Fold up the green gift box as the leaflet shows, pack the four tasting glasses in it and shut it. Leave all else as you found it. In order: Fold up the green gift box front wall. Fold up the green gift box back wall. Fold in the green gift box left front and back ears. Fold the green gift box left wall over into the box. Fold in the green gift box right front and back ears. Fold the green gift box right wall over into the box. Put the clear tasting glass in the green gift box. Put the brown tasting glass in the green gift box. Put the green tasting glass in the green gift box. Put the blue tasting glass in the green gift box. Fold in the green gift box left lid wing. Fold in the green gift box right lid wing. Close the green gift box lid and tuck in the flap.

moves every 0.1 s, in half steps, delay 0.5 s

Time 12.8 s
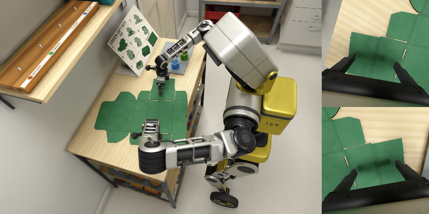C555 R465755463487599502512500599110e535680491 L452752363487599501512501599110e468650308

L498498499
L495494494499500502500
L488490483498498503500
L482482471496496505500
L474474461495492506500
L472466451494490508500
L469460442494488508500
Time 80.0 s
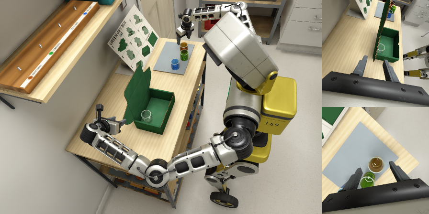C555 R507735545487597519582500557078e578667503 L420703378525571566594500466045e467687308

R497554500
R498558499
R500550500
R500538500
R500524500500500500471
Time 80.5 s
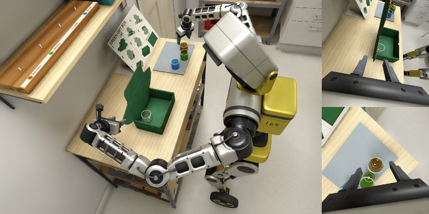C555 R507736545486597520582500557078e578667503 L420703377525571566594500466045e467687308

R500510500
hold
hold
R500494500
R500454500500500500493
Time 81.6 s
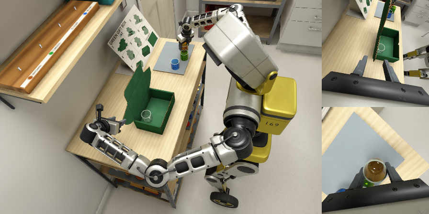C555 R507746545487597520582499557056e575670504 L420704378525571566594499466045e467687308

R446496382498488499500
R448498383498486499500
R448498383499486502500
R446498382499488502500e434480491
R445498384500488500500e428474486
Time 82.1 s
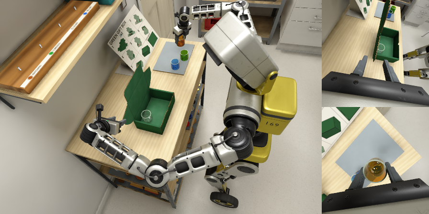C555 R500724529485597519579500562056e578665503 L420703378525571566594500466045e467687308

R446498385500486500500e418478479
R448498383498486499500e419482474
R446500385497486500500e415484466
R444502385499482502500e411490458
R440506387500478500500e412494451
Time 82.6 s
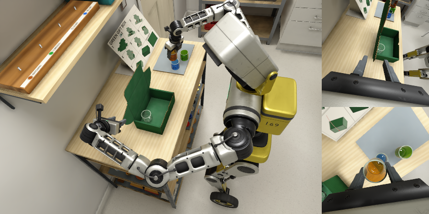C555 R485723497483597517571500571056e564661502 L420703378525571566594500466045e466687308

R438510389500476500500e412502444
R437512390499472502500e417506438
R438514393499472502500e423508432
R448512409499476502500e437510438
R460508430499482502500
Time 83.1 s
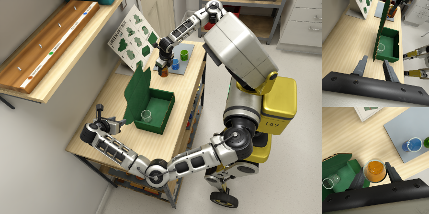C555 R470723464481597514560500580056e541656493 L420703378525571566594499466045e467687308

R478504463499490502500
hold
hold
R502498501
R500504500
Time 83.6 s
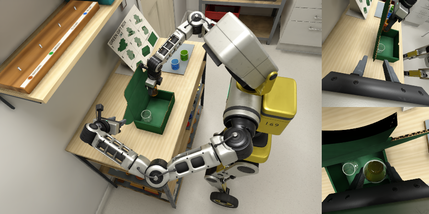C555 R454727435478597509539500592056e519657476 L420704377525571566594499466045e466687308

R500530500
R500560500
R500574500
R500574500e490536493
R502564501e490526490
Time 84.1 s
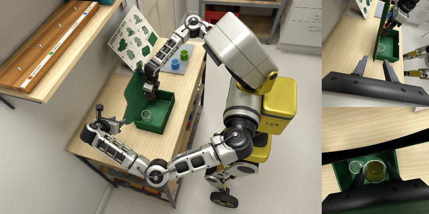C555 R451728430477597508535501594056e516658473 L420703378525571566594500466045e466687308

R502552501
R500536500
R501522498500500500516
R500508500
hold
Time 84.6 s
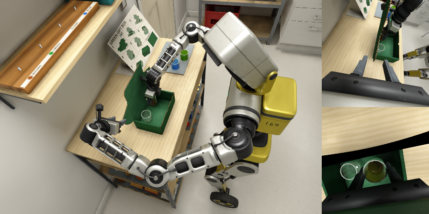C555 R451743430478597508535500594056e514666471 L420703378525571566594499466045e466687308

hold
hold
hold
R500448500
R504398505500500500503
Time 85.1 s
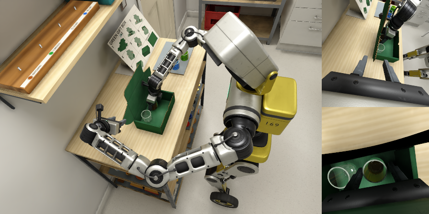C555 R451752430477597508535501594072e513671470 L420703378525571566594500466045e467687308

R518392526
R535418554e548450549
R547452580e564462561
R560480597
R565492604
R565494604501500498503
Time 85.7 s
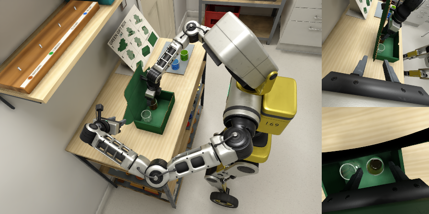C555 R452738431477597508535501594075e515665472 L420703377525571566594500466045e467687308

R563496602
R562498604e599506544
R562504607e596512535
R561510606e592520527
R559516604e588520519
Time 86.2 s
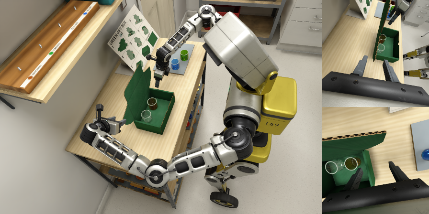C555 R465728453477597508535501594075e534658490 L420703378525571566594500466045e467687308

R559516604
R559516604
R559516604
R559516604
R556516602
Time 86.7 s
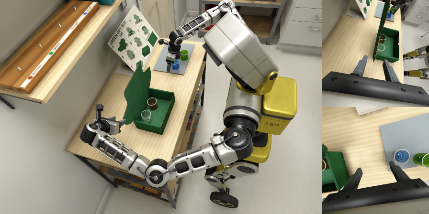C555 R482729482478597508535500594078e561662502 L420703378525571566594500466045e467687308

R548514586
R535510564
R518504533
R506502509
hold
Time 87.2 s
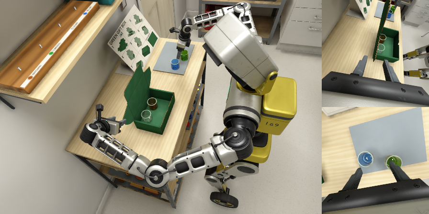C555 R500733514478597508535500594078e582668503 L420703378525571566594500466045e466687308

R500500500
R500504500
R498526499
R497550498
R498558499
R501552498e488500503
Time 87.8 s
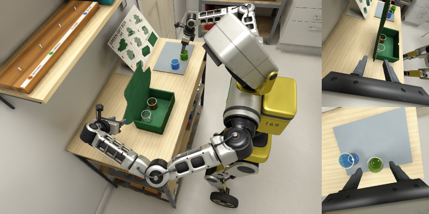C555 R506735525478597508535500594078e587670502 L420703377525571566594500466045e466687308

R501538498e490500503
R500522500499500502471e493500502
R500512500
hold
hold
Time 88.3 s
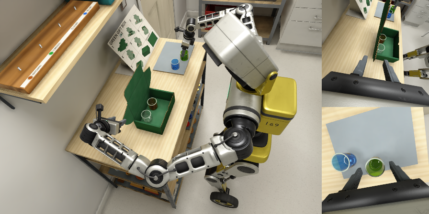C555 R506744525478597508535500594078e585671503 L420703378525571566594500466045e466687308

R500494500
R500454500
R497406498
R491384478
R482392454
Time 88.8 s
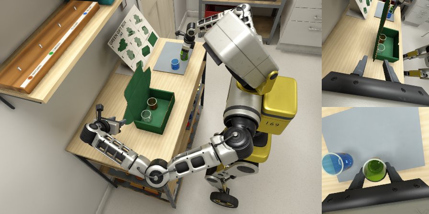C555 R506750525477597508535501594056e584671503 L420703377525571566594500466045e467686308

R467430420
R456468392
R452488381e450478503
R451494378500500500500e436472502
R451494378e424470498
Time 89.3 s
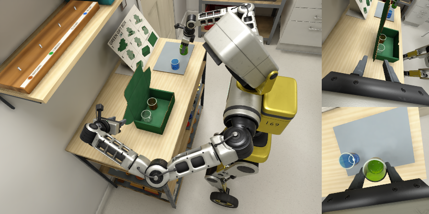C555 R505733523477597508535501594056e587670502 L420703377525571566594500466045e467686308

R451498378
R451498378
R452498377
R451500378e392476467
R451504378e391474456
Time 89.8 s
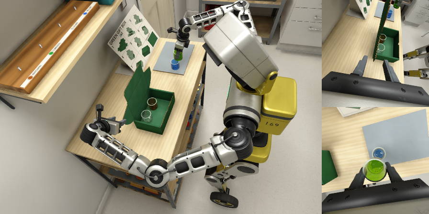C555 R494723495477597509535500594056e577665503 L420704378525571566594499466045e467687308

R451506378e390480443
R451508378
R450508380
R452508381
R452508381e416502409
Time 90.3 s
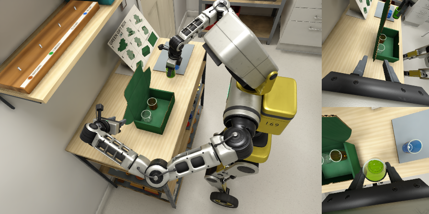C555 R481723461478597509535500594056e550657498 L420703378525571566594500466045e467687308

R452508384e425506404
R458506399e444508415
R469506424e460508430
R483502460
hold
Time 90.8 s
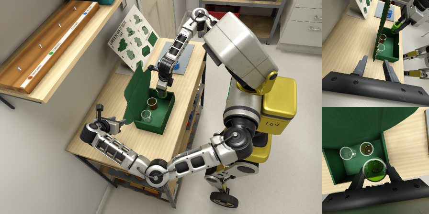C555 R467726427478597509535500594056e522656479 L420703378525571566594500466045e466687308

hold
hold
R500532500
R500564500
R500576500
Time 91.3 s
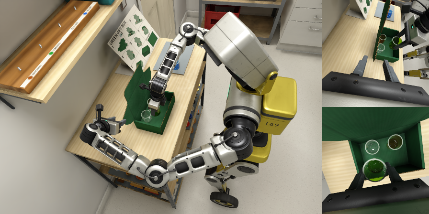C555 R458728404478597509535500594056e508657458 L420703377525571566594500466045e467687308

R500572500
R500564500e493534490
R500552500e496522492
R500536500
R503522500500500500516
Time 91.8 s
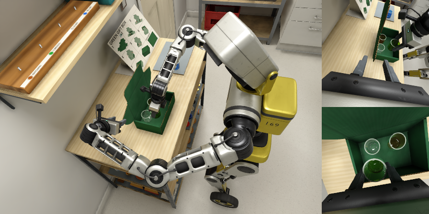C555 R458735403478597508535500594056e507661458 L420703377525571566594500466045e467687308

R500508500
R500502500
hold
hold
hold
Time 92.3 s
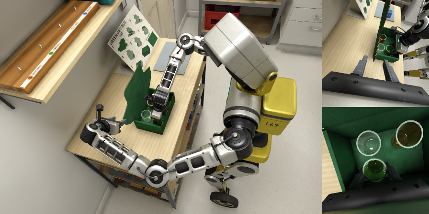C555 R458750403478597508535500594056e505670456 L420704377525571566594500466045e466687308

R499442502
R501390508500500500503
R513392540e528434546
R525424576e544446571
R534458605e562468591
R539484622e572488594
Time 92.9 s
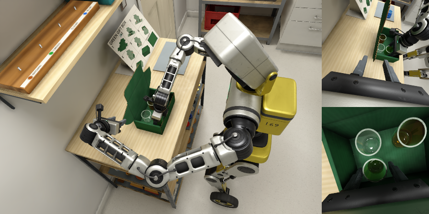C555 R458751403478597508535500594072e505671455 L420703378525571566594500466045e466687308

R542494627e583496592
R542494627e592502587
R542496627e596504575
R541496626501500498503e598506563
R539496624e596512552
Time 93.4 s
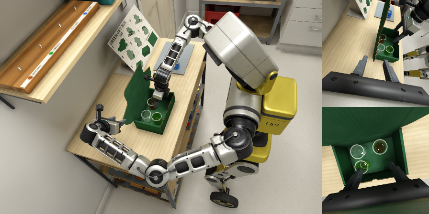C555 R464729422477597508535501594075e515657471 L420703378525571566594500466045e467687308

R540502627e598516543
R540512627e590522533
R536518625e580520523
R535524624
R534526621500500500503
